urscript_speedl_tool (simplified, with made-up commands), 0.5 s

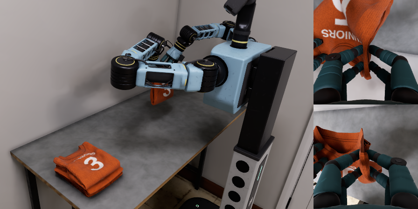R 71 476 1340, -49 87 -6, 47 32 82, 0, tips 19 -10 129, 19 6 128, -19 8 128, -19 -9 129. L -4 476 1245, -8 87 48, -67 31 -67, 2, tips 18 11 129, 19 -8 129, -19 -8 128, -19 11 130. Base. Camera 747, 3 45 89, 100 -8 0

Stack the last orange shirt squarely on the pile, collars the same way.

right: speedl(in_tool([0.000, -0.002, 0.000, 0.00, 0.00, 0.00]), a=5)
right: rq_move(255)
right: set_thumb([0.000, 0.000, 0.000])
right: set_index([0.000, 0.000, 0.000])
right: set_middle([0.000, 0.000, 0.000])
right: set_ring([0.000, 0.000, 0.000])
left: speedl(in_tool([0.000, 0.002, -0.001, 0.00, 0.00, 0.00]), a=5)
left: rq_move(255)
left: set_thumb([0.000, 0.000, 0.000])
left: set_index([0.000, 0.000, 0.000])
left: set_middle([0.000, 0.000, 0.000])
left: set_ring([0.000, 0.000, 0.000])
set_base([-0.033, 0.171, 0.000])
